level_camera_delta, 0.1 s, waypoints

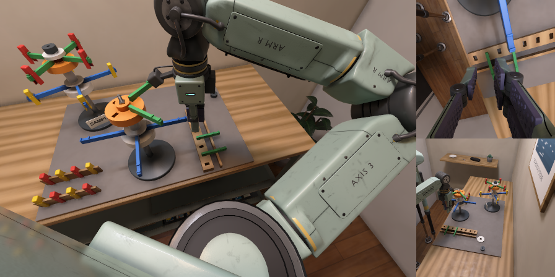R -33 328 297, 0 100 0, 1 0 100, 24. Base. Camera 538, 0 81 59, 100 0 0

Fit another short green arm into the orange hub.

R525550507500482500500 B500500500
